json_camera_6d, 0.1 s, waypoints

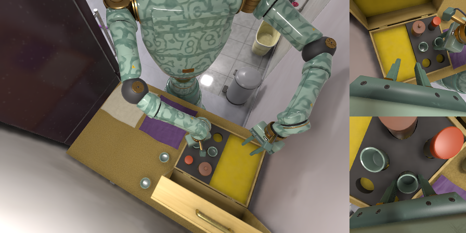R 113 141 845, 5 45 89, -93 35 -12, 54. L 307 130 674, -32 56 77, -54 -77 34, 38. Base. Camera 880, -2 -38 -93
{"right": {"position": [0.113, 0.141, 0.845], "rotation": [0.364, 0.823, -0.436, -0.930, 0.348, -0.119], "gripper": 0.054}, "left": {"position": [0.307, 0.130, 0.674], "rotation": [-0.780, 0.307, -0.545, -0.539, -0.772, 0.337], "gripper": 0.038}, "base": [0.000, 0.000, 0.000]}

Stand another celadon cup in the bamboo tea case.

{"right": {"position": [0.113, 0.141, 0.844], "rotation": [0.357, 0.825, -0.438, -0.933, 0.342, -0.115], "gripper": 0.058}, "left": {"position": [0.307, 0.130, 0.675], "rotation": [-0.775, 0.312, -0.550, -0.546, -0.769, 0.333], "gripper": 0.038}, "base": [0.000, 0.000, 0.000]}
